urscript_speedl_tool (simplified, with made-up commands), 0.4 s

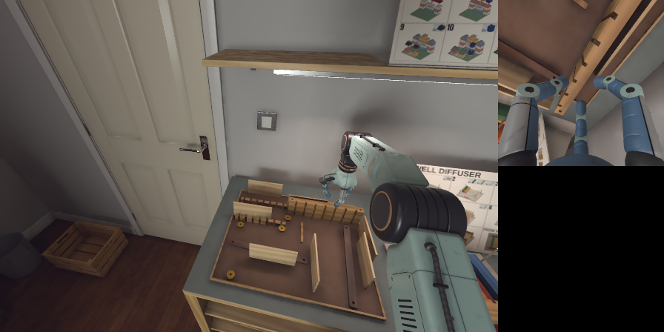R 346 582 556, 0 100 -1, 22 1 98, 43, tips 0 -30 147, 25 15 147, -25 15 147. Base. Camera 1574, 0 60 80, 100 0 0

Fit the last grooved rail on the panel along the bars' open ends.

speedl(in_tool([0.000, 0.000, 0.000, 0.00, 0.00, 0.00]), a=5)
rq_move(178)
set_thumb([0.000, 0.000, 0.000])
set_index([0.000, 0.000, 0.000])
set_middle([0.000, 0.000, 0.000])
set_base([-0.002, -0.084, -0.001])
